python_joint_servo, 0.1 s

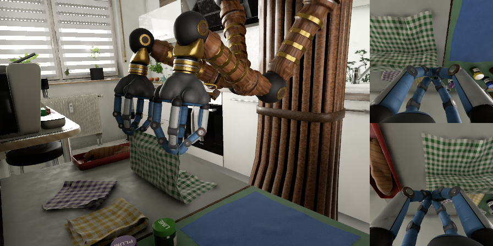R joints -63 30 65 106 -27 -103 -57, 682 -106 909, 23 0 -97, 69 70 16, 6, tips 0 -14 176, 16 -1 174, 0 11 175, -10 1 175. L joints -53 25 53 107 -20 -107 -53, 683 142 909, 23 -1 -97, -68 71 -17, 6, tips 0 14 176, 10 2 175, -2 -12 176, -11 0 176. Torso joints 434. Base. Camera 1007 630 1100, -58 -79 -22, -80 60 -5
right.servo_j([-1.093, 0.532, 1.126, 1.852, -0.476, -1.801, -0.990])
right.gripper.move(0.006)
right.move_thumb(0.000, -0.014, 0.176)
right.move_index(0.016, -0.001, 0.174)
right.move_middle(0.000, 0.011, 0.175)
right.move_ring(-0.010, 0.001, 0.175)
left.servo_j([-0.926, 0.428, 0.922, 1.867, -0.353, -1.861, -0.931])
left.gripper.move(0.006)
left.move_thumb(0.000, 0.014, 0.176)
left.move_index(0.010, 0.002, 0.175)
left.move_middle(-0.002, -0.012, 0.176)
left.move_ring(-0.011, 0.000, 0.176)
torso.move(0.434)
base.move(0.000, 0.000, 0.000)

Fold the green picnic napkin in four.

right.servo_j([-1.102, 0.513, 1.136, 1.843, -0.458, -1.786, -0.978])
right.gripper.move(0.000)
right.move_thumb(0.000, -0.008, 0.173)
right.move_index(0.009, 0.000, 0.171)
right.move_middle(0.000, 0.002, 0.169)
right.move_ring(0.000, 0.000, 0.169)
left.servo_j([-0.935, 0.410, 0.924, 1.852, -0.343, -1.842, -0.915])
left.gripper.move(0.000)
left.move_thumb(0.000, 0.007, 0.173)
left.move_index(0.000, 0.000, 0.169)
left.move_middle(0.000, 0.000, 0.169)
left.move_ring(0.000, 0.000, 0.169)
